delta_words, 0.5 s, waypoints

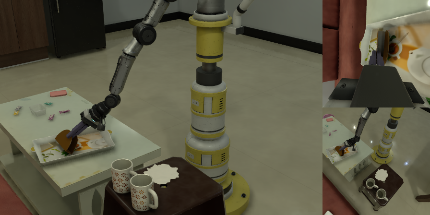R -395 799 1489, -77 63 -3, 58 73 37, 2. Camera 1241, -1 42 91, 100 3 0

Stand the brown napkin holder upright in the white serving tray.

R right 18 up 11 away 3 tipaway 10 tipright 15 close 2
